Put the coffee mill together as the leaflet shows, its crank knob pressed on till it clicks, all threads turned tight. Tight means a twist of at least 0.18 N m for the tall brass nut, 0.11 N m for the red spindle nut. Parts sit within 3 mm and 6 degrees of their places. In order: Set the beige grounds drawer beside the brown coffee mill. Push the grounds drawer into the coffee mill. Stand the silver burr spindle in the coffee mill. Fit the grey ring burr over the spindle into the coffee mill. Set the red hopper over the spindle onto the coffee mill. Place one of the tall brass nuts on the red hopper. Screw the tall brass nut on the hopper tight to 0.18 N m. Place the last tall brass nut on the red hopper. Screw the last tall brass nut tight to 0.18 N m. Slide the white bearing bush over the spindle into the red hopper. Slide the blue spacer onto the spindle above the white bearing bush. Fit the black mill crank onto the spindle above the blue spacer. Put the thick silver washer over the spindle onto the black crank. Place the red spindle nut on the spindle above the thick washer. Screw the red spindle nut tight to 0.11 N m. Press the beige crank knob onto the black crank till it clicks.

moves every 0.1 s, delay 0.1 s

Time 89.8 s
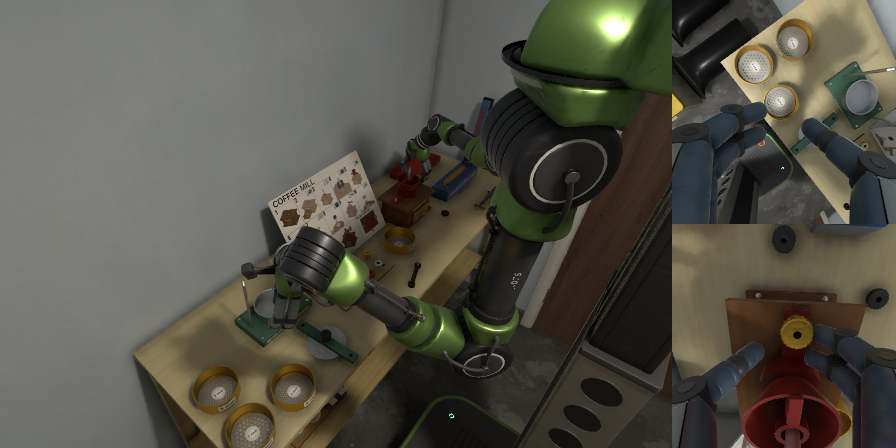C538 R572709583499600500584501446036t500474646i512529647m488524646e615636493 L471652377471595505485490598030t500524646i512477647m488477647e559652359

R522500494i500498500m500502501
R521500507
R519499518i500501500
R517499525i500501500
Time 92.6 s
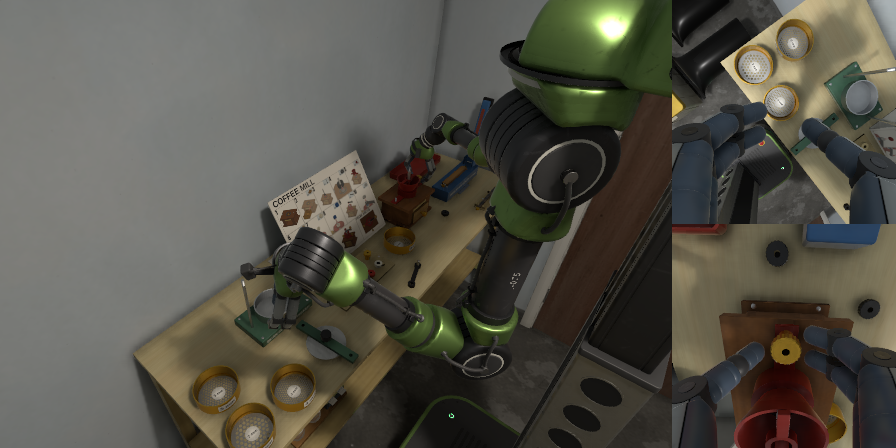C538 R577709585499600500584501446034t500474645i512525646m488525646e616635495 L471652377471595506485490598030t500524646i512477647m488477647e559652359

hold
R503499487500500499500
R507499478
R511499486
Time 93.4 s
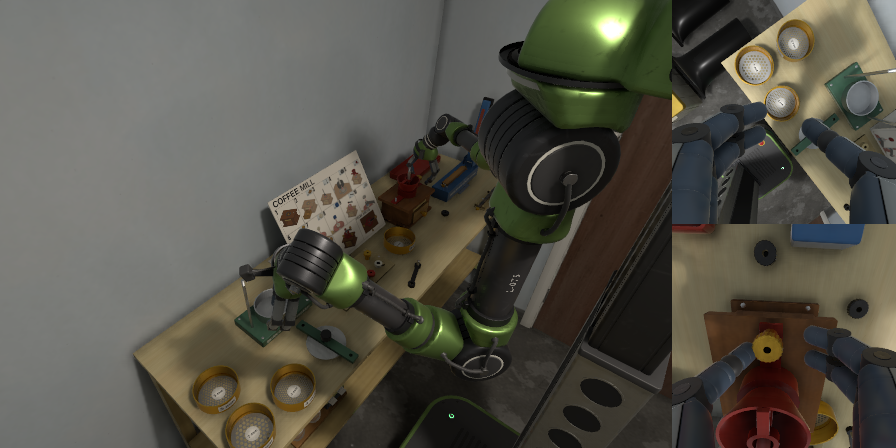C538 R580709584500600500585500447041t500467647i512525646m488525646e618637492 L470653377471596506485490598030t500524646i512477647m488477647e559652359

R497499521500500500500t500509498
R486498516t500503499
R480498510t500500501
R480498497t500498501
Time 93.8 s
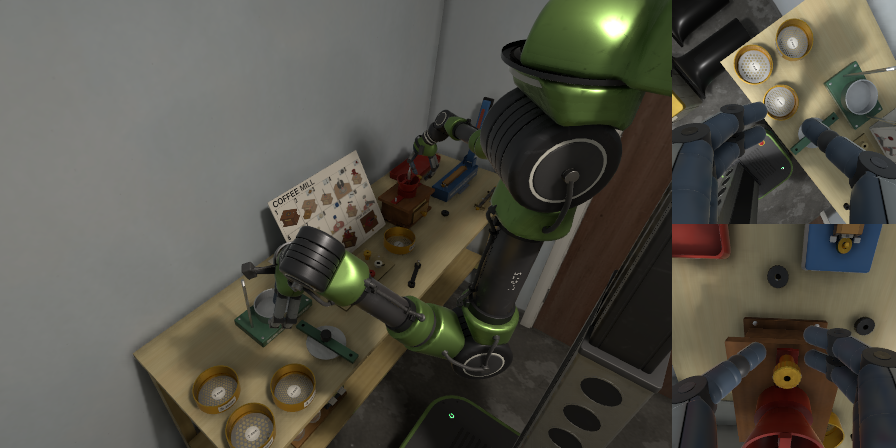C538 R580709592500600500585500447032t500476645i512525646m488525646e617631501 L471652378471595505485490598030t500524646i512477647m488477647e559652359

R481499484
R482499474m500497500
R483499471m500491499
R493498475m500489499
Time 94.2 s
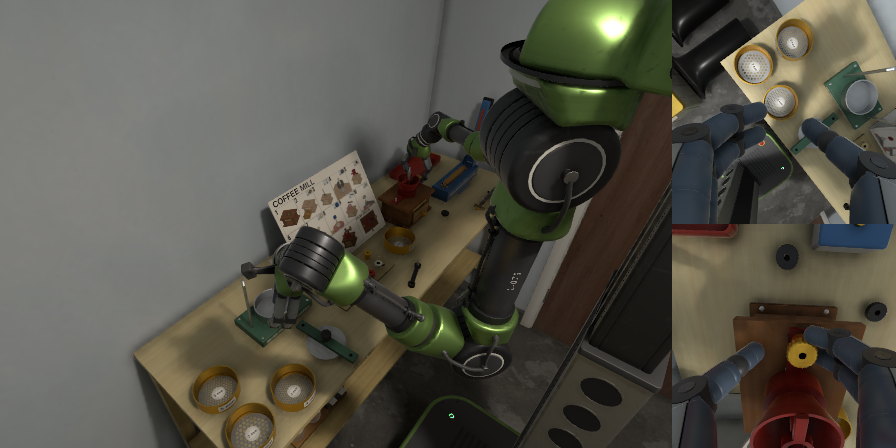C538 R574709587500600500585500447039t500474646i512529647m488531648e614632499 L471652378471595505485490598030t500524646i512477647m488477647e559652359

R504499477i500493499m500494499
R515499483i500491499m500499500
R521500489i500496500m500501500
R522499501i500499500m500502500
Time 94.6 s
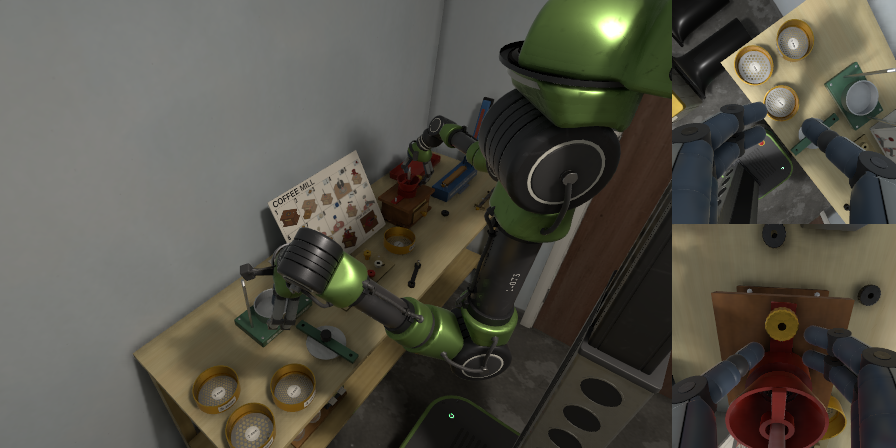C538 R575709580500600500585500447033t500474646i512525647m488523647e616638490 L470652377471596506485490598030t500524646i512477647m488477647e559652359

R520499513i500501500
R517499521
R517500526t500504499
R508500524t500508498
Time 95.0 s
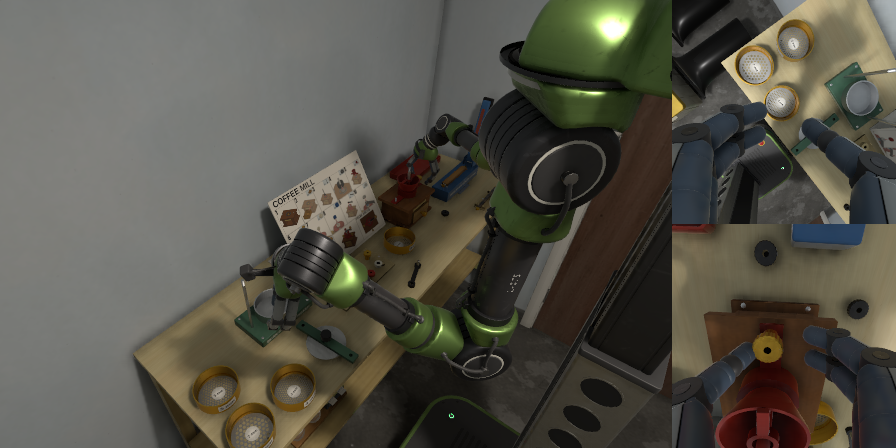C538 R580709584500600500585500447041t500467647i512525647m488525647e618637492 L470652377471595506485490598030t500524646i512477647m488477647e559652359

R496499520t500508498
R485498515t500502500
R481498510
R480498497t500499501
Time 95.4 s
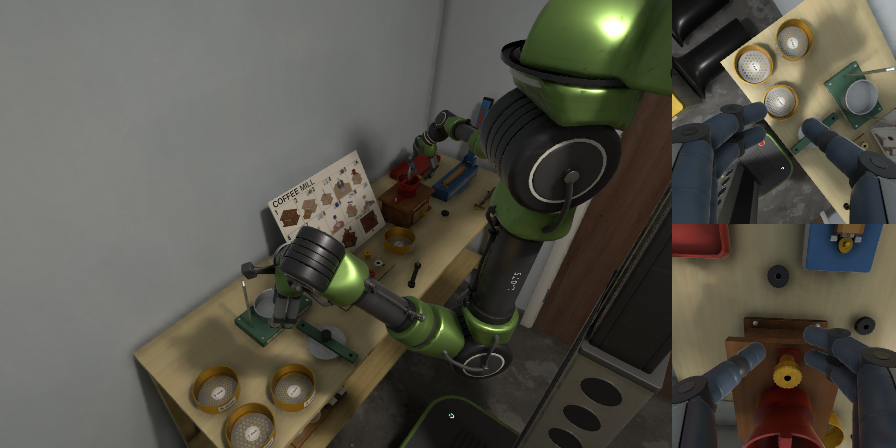C538 R580709592500600500585500447033t500475645i512525647m488525647e617631501 L471652378471595506485490598030t500524646i512477647m488477647e559652359

R481499484t500499500
R482499474
R483499471m500491499
R493498474m500489498
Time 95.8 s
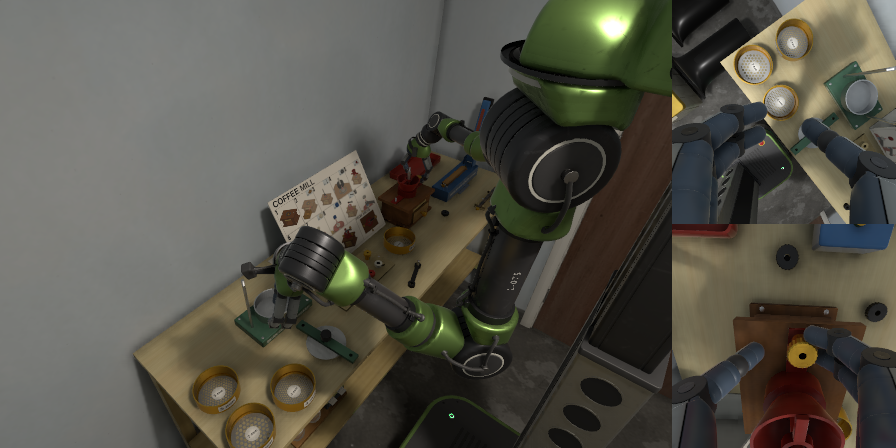C538 R574709587500600500585500447039t500474645i512528647m488531648e614632499 L471652378471595505485490598030t500524646i512477647m488477647e559652359

R504499477i500493499
R515499483i500491499m500499500
R521500489i500496499
R522500501i500499500
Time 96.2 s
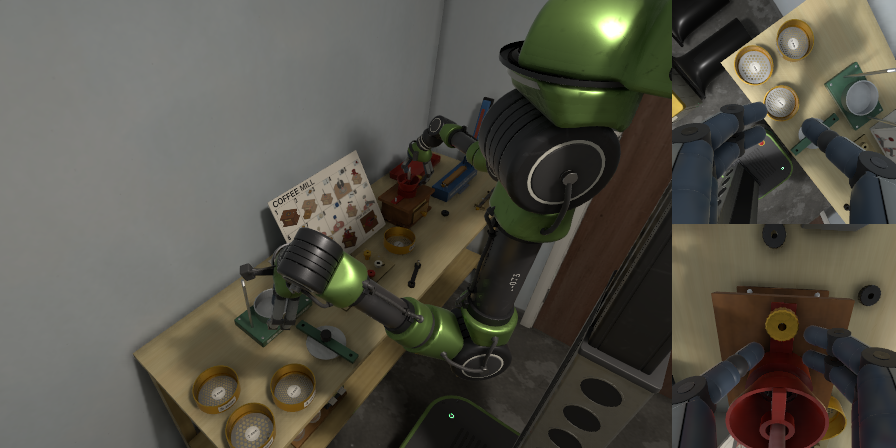C538 R575709580500600500585500447033t500474645i512525647m488524646e616638490 L470652377471596506485490598030t500524646i512477647m488477647e559652359

R520499513i500501500m500501500
R517499521
R517499526
R508500524t500508499
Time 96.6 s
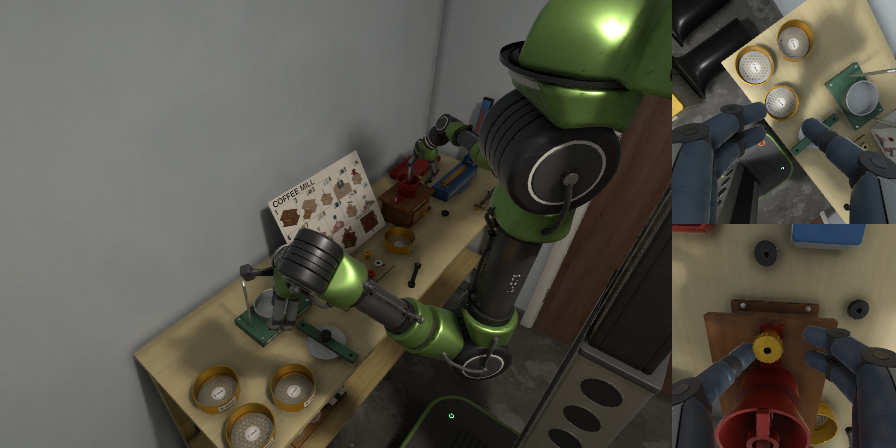C538 R580709584500600500585500447040t500467646i512525647m488525647e618637492 L470652377471595506485490598030t500524646i512477647m488477647e559652359

R496499520t500508499
R485498515t500503500
R481498510t500499500
R480499497t500499500
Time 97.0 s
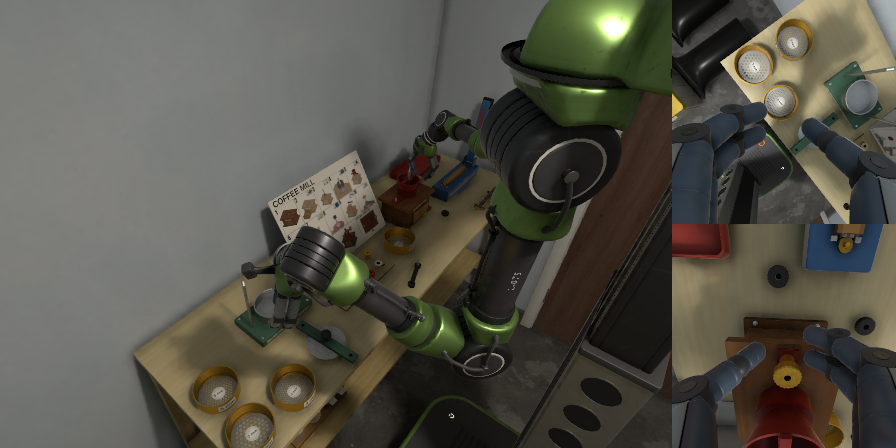C538 R580710592500600500585500447033t500475645i512525647m488525646e617631501 L471652378471595506485490598030t500524646i512477647m488477647e559652359

R481499484t500499500
R482499474
R483499470m500491499
R493498474m500489498
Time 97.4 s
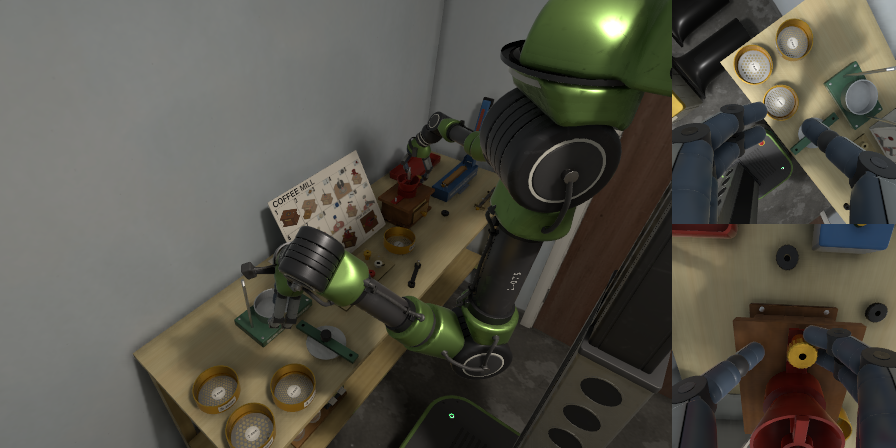C538 R574709587500600500585500447038t500474645i512528647m488531647e614632499 L471652378471595505485490598030t500524646i512477647m488477647e559652359

R503499479i500493499
R512499496i500492499m500499500
R515500511i500496499
R512499514i500499500m500502501
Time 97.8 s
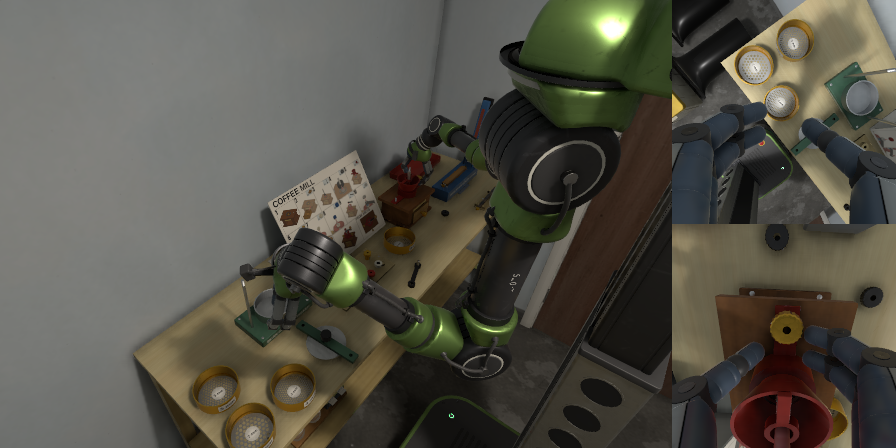C538 R574709582500600500585500447033t500474645i512525647m488524646e615637492 L470652377471595506485490598030t500524646i512477647m488477647e559652359

R507499509m500501500
Ri500501500
hold
hold
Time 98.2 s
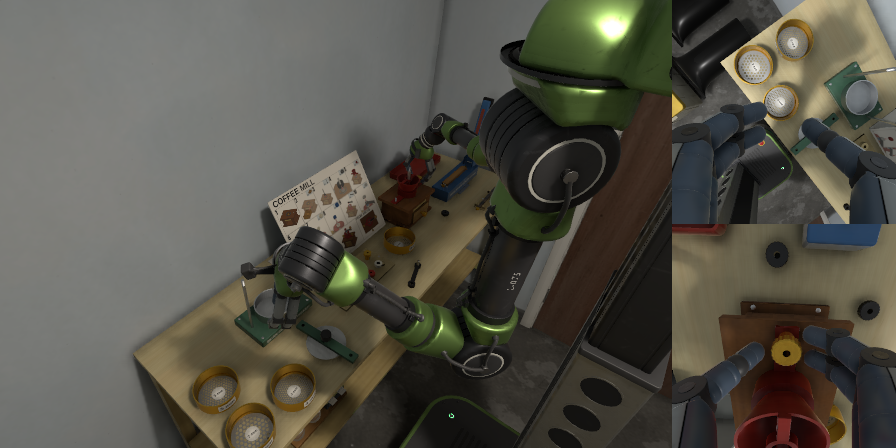C538 R577710586500600500585500447033t500474645i512525647m488525646e616635495 L471652378471595505485490598030t500524646i512477647m488477647e559652359

hold
hold
R503499486
R507499476
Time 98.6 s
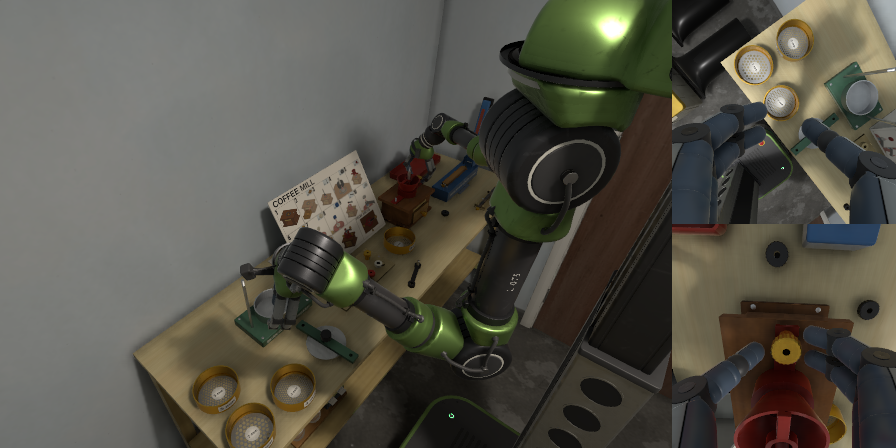C538 R577709585500600500585500447034t500474645i512525647m488525646e616635495 L471652377471595506485490598030t500524646i512477647m488477647e559652359

R511499484
R514498503
R516499518
R517499525t500505499
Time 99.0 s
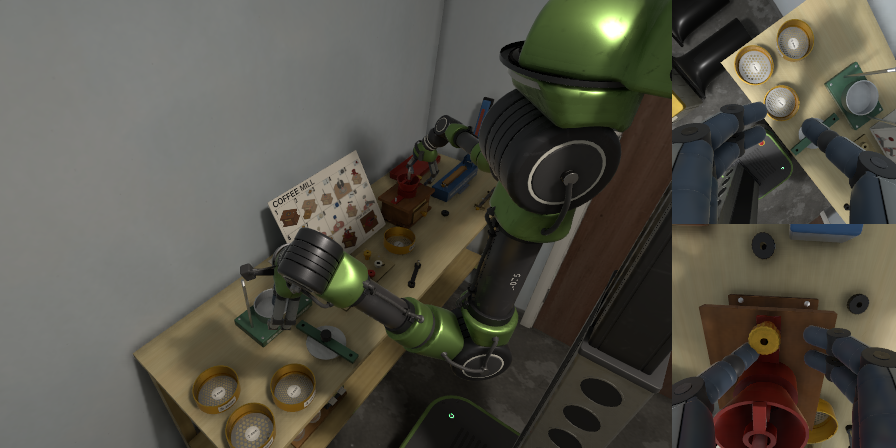C538 R579709582500600500585500447039t500468646i512525647m488525646e618639490 L471652377471595506485490598030t500524646i512477647m488477647e559652359

R509500525t500509498
R497500521t500509498
R486499516t500503499
R480498510t500499500
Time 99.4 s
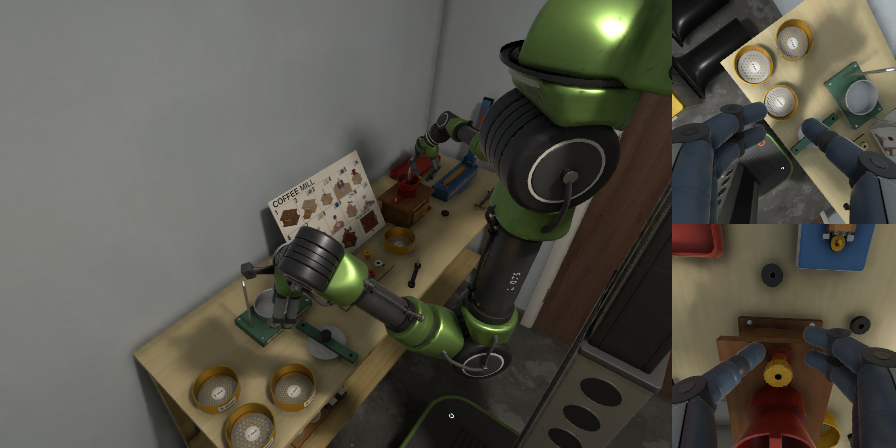C538 R581710590500600500585500447032t500476645i512525647m488525646e618633499 L471652378471595506485490598030t500524646i512477647m488477647e559652359

R480498497t500498501
R481498483
R482499474
R483499471m500491499
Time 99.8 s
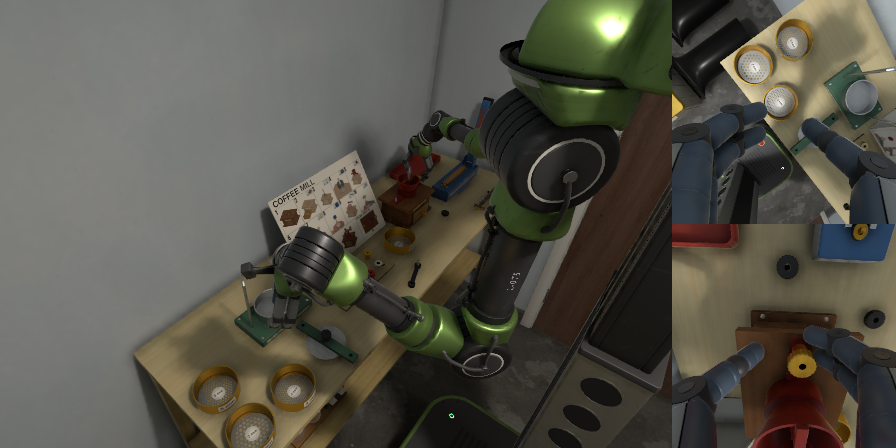C538 R575710589500600500585500447038t500474645i512525647m488533648e614630501 L471652378471595505485490598030t500524646i512477647m488477647e559652359

R493498474m500489498
R504499477i500493499m500494499
R515499483i500492499m500499500
R521500489m500502501
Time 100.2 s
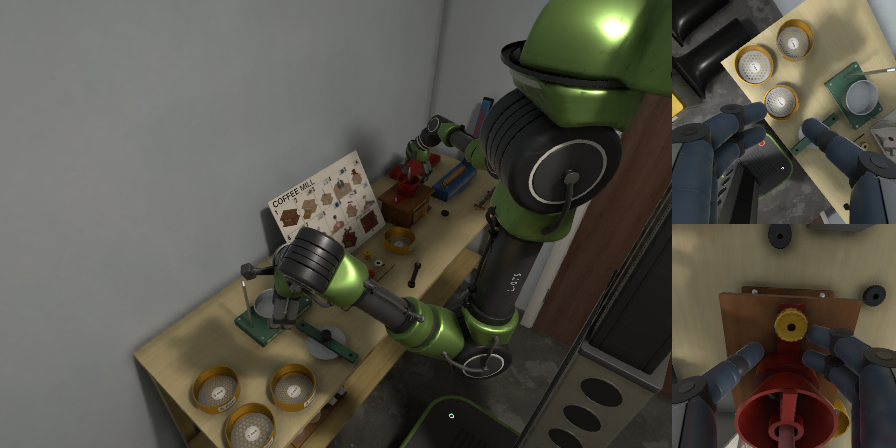C538 R573709581500600500585500447034t500474646i512526647m488523646e615637492 L471652377471595506485490598030t500524646i512477647m488477647e559652359

R522500501i500499500
R520499513
R517499522i500501500
R517499526
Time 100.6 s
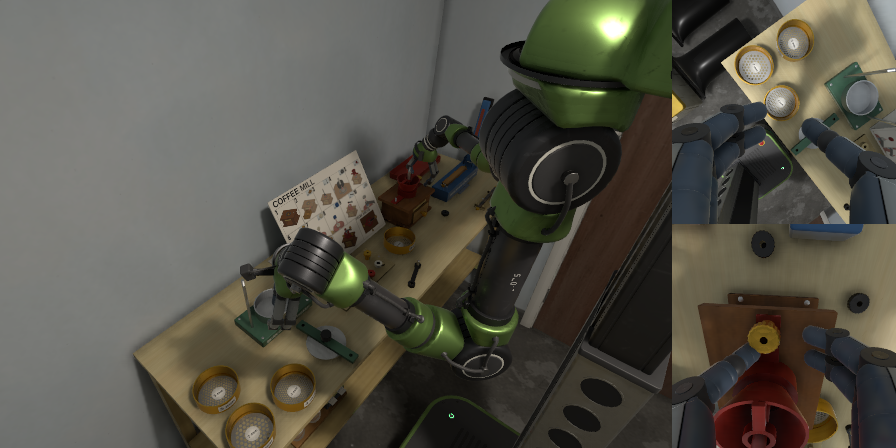C538 R579709582499600500585500447039t500469646i512524647m488525647e618639490 L471652377471595506485490598030t500524646i512477647m488477647e559652359

R508500524t500508499
R496499519t500508499
R485498515t500503499
R481498510t500500499
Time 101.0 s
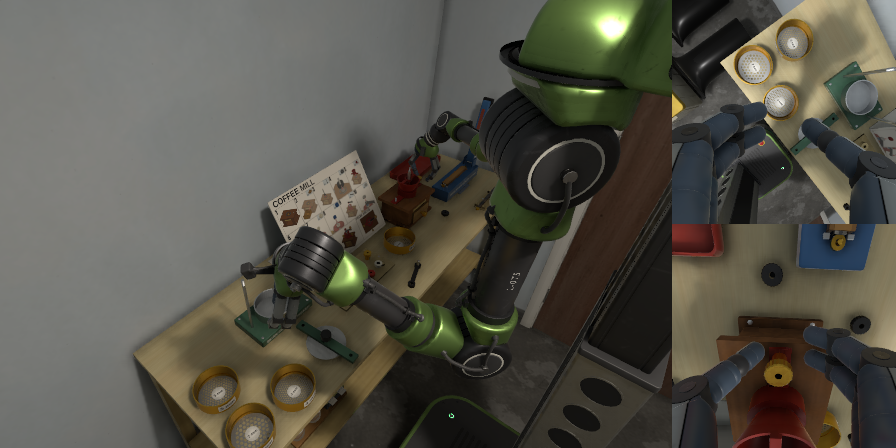C538 R581710590500600500585500447033t500475646i512525647m488525647e618633499 L471652378471595506485490598030t500524646i512477647m488477647e559652359

R480498497t500499500
R481499484
R482499474m500497499
R483499471m500491498
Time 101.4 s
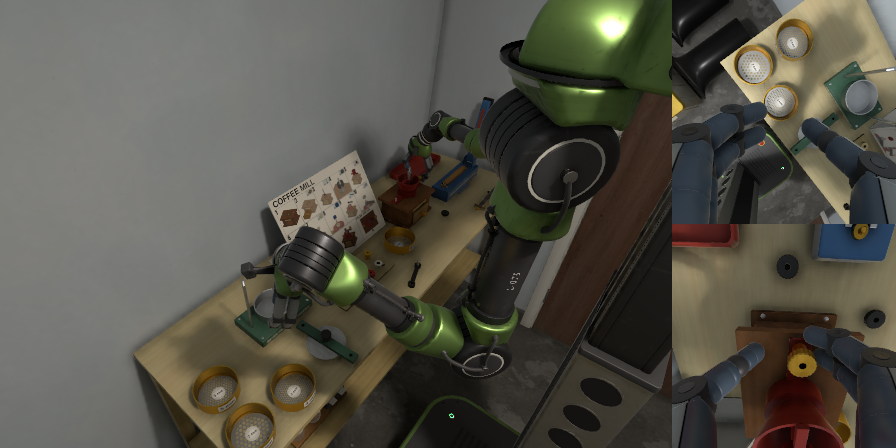C538 R575710589500600500585500447038t500474645i512525647m488534648e614630501 L471652378471595505485490598030t500524646i512477647m488477647e559652359

R493498474m500489498
R504499477i500493499m500495499
R515499483i500491498m500499500
R521500489i500496499m500501500
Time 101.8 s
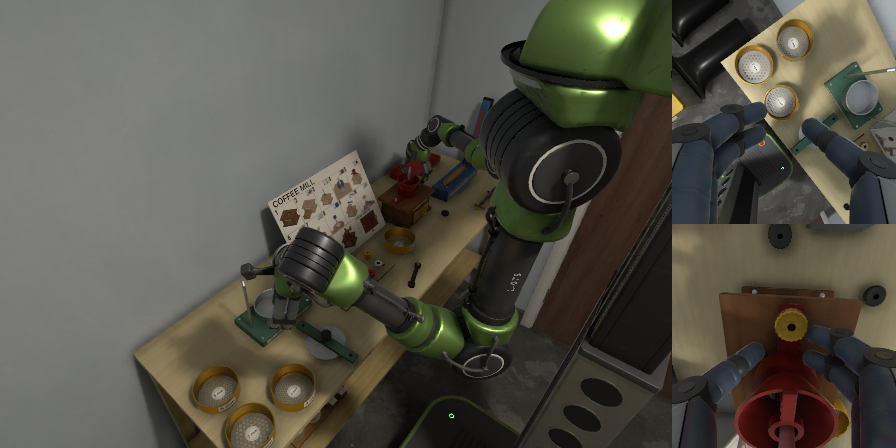C538 R573709581500600500585500447034t500474645i512526647m488524646e615637492 L471652377471595506485490598030t500524646i512477647m488477647e559652359

R522500501i500499500
R520499513i500501500
R517499522m500501500
R517499526i500501500
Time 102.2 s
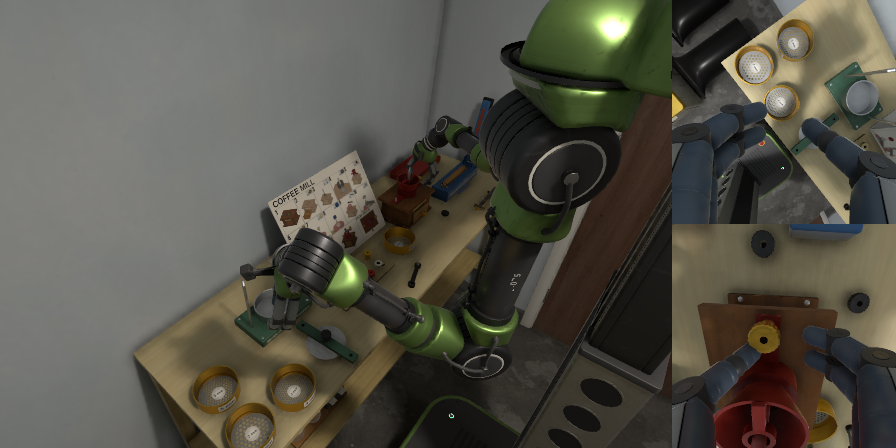C538 R579709581499600500585500447038t500469646i512524646m488524646e618639490 L471652377471595506485490598030t500524646i512477647m488477647e559652359

R509500524t500507498
R497500519t500508498
R485498515t500503499
R480498510t500500501
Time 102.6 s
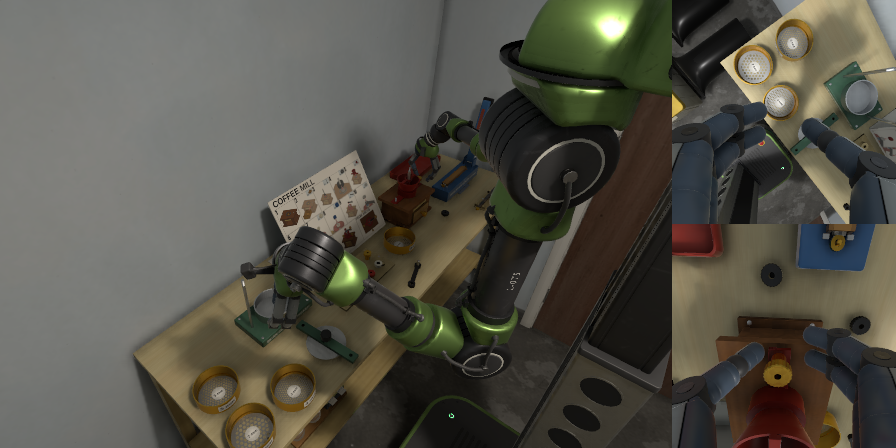C538 R581710590500600500585500447033t500475645i512525646m488525646e618633499 L471652378471595506485490598030t500524646i512477647m488477647e559652359

R480498497t500499501
R481498484
R482499474
R483499471m500491499
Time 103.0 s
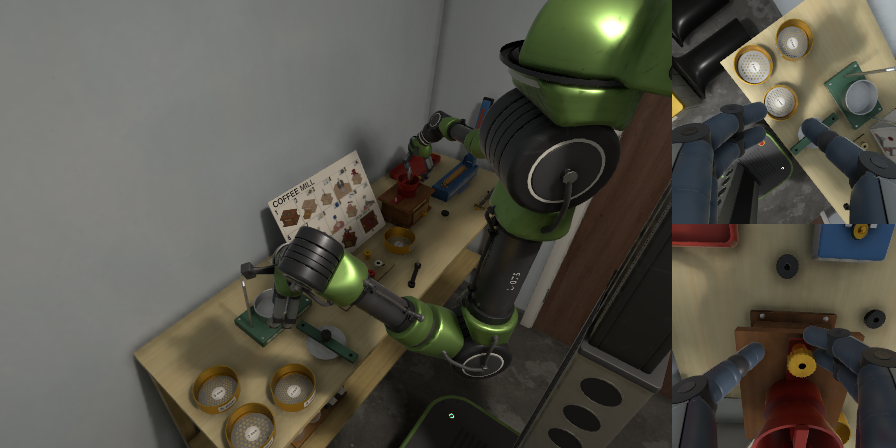C538 R575710589500600500585500447038t500474646i512525646m488534648e614630501 L471652378471595505485490598030t500524646i512477647m488477647e559652359

R493499474m500489498
R503499478i500493499m500494499
R512498496i500492499m500499500
R515499511i500496500m500502501
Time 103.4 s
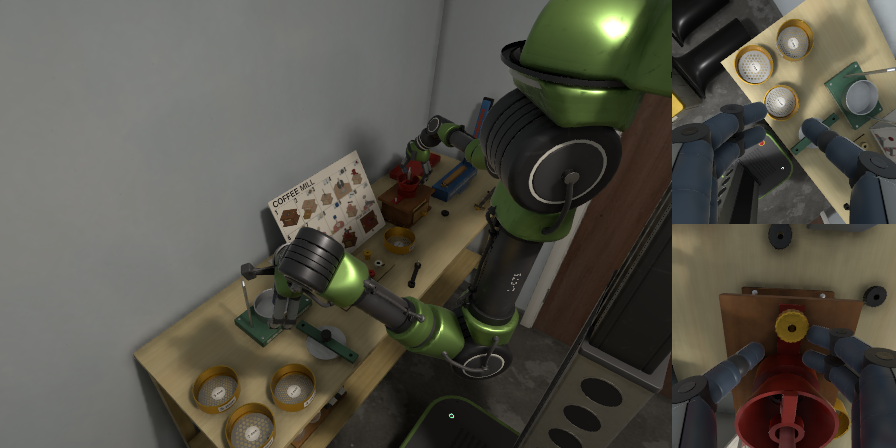C538 R573710581500600500585500447033t500474646i512526647m488523646e615637492 L471652377471595506485490598030t500524646i512477647m488477647e559652359

R512499514i500499500
R507499509i500501500m500501500
hold
hold
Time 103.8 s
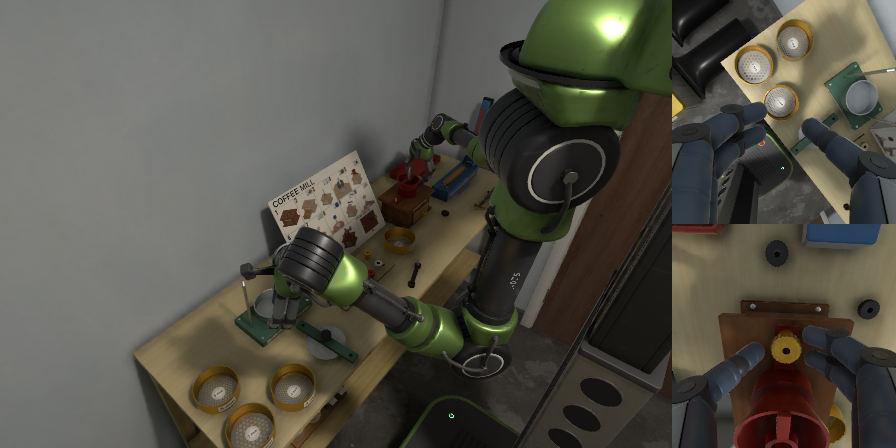C538 R577710585500600500585500447033t500474646i512524647m488525647e616635495 L471652378471595505485490598030t500524646i512477647m488477647e559652359

hold
hold
hold
R503500487
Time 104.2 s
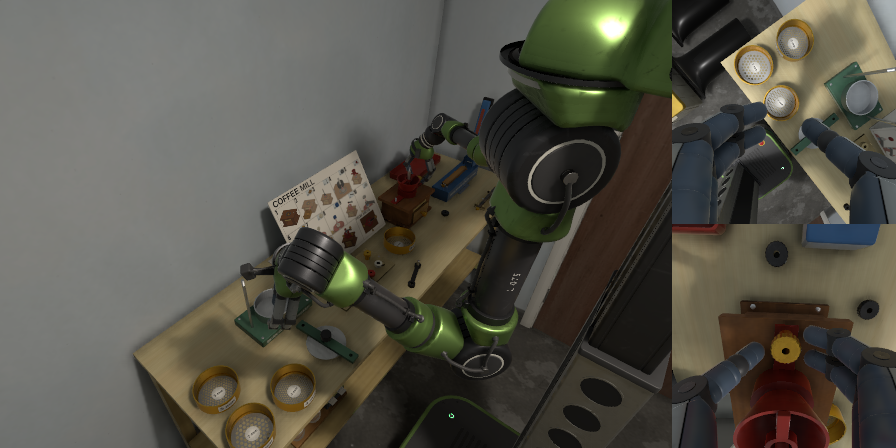C538 R577709585500600500585500447034t500474646i512525647m488525647e616635495 L471652377471595506485490598030t500524646i512477647m488477647e559652359

R506500477
R511501485
R514499503
R516499518
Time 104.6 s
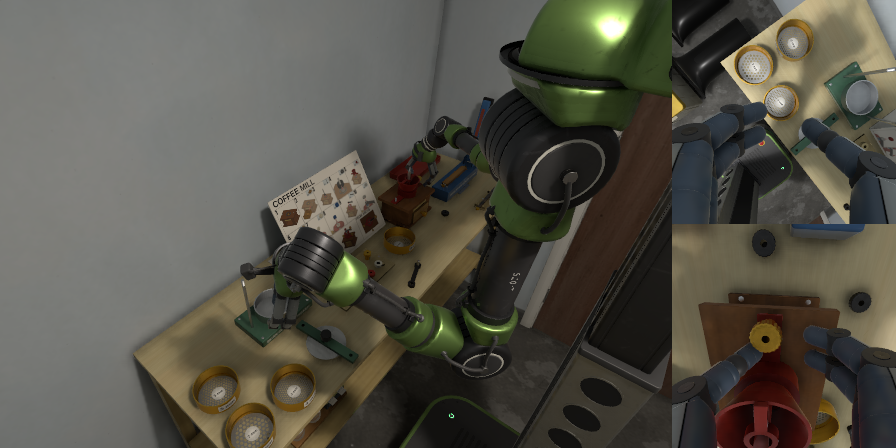C538 R578710581500600500585500447036t500471646i512525647m488525647e618639489 L471652377471595506485490598030t500524646i512477647m488477647e559652359

R517499525501500500500
R509500525t500508498
R497500520t500508498
R486498516t500503499
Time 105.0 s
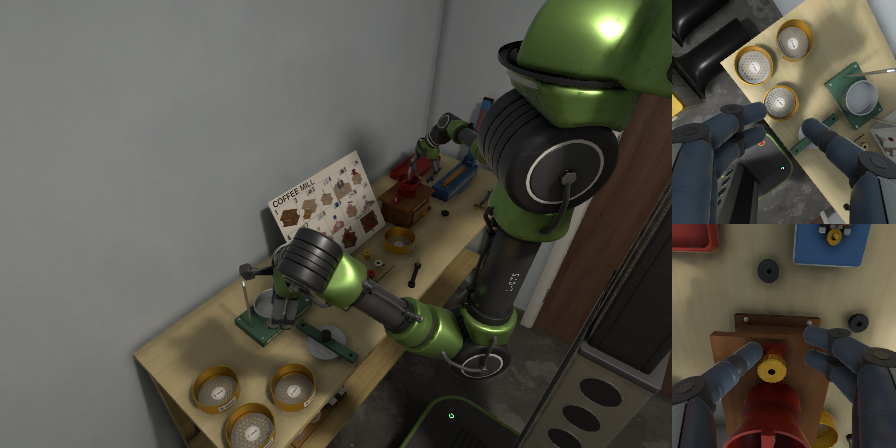C538 R582710588500600500585500447034t500474645i512525647m488525647e618635496 L471652378471595506485490598030t500524646i512477647m488477647e559652359

R481498510500500500500t500499500
R480498497
R481499484
R482499474
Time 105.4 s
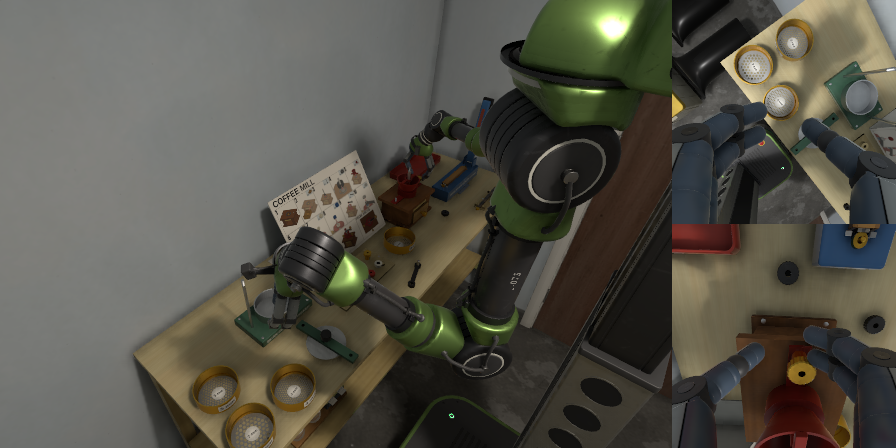C538 R577710592500600500585500447036t500474645i512525647m488530648e615629503 L471652378471595506485490598030t500524646i512477647m488477647e559652359

R483498471m500491498
R493498474m500489498
R503499479i500493499m500494499
R512499497i500492498m500499500
